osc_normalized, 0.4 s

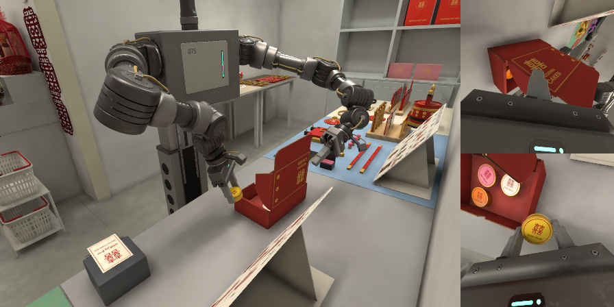R 392 -145 108, 20 26 -95, 50 -86 -13, 55. L 537 120 169, -22 -79 -58, 2 -59 80, 0. Base. Camera 885 -626 577, -65 63 -43, 71 71 -4

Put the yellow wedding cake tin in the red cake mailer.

[0.027, 0.227, -0.005, -0.066, 0.095, -0.038, 0.06, 0.000, 0.000, 0.000, 0.000, 0.000, 0.000, 1.00, 0.000, 0.000, 0.000]
